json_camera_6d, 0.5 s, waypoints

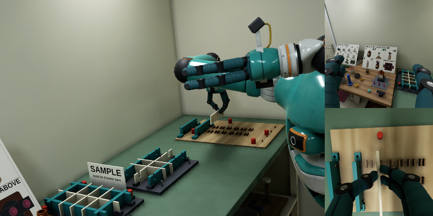R 258 6 1795, 21 88 42, 86 4 -51, 0, tips 0 -9 144, 12 8 146, -12 7 146. L 66 -64 742, -96 12 25, 22 -19 96, 126, tips 0 75 145, 12 -74 147, -12 -74 147. Base. Camera 1394, -11 -96 -25
{"right": {"position": [0.258, 0.006, 1.795], "rotation": [0.469, -0.473, 0.746, 0.857, 0.040, -0.514], "gripper": 0.000, "thumb": [0.000, -0.009, 0.144], "index": [0.012, 0.008, 0.146], "middle": [-0.012, 0.007, 0.146]}, "left": {"position": [0.066, -0.064, 0.742], "rotation": [-0.162, -0.974, -0.158, 0.222, -0.192, 0.956], "gripper": 0.126, "thumb": [0.000, 0.075, 0.145], "index": [0.012, -0.074, 0.147], "middle": [-0.012, -0.074, 0.147]}, "base": [0.000, 0.000, 0.000]}

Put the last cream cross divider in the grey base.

{"right": {"position": [0.156, 0.033, 1.676], "rotation": [-0.033, -0.456, 0.889, 0.992, -0.125, -0.028], "gripper": 0.000, "thumb": [0.000, 0.013, 0.131], "index": [0.012, -0.010, 0.138], "middle": [-0.012, -0.011, 0.137]}, "left": {"position": [0.066, -0.064, 0.742], "rotation": [-0.162, -0.974, -0.158, 0.223, -0.192, 0.956], "gripper": 0.126, "thumb": [0.000, 0.075, 0.145], "index": [0.012, -0.074, 0.147], "middle": [-0.012, -0.074, 0.147]}, "base": [0.000, 0.000, 0.000]}
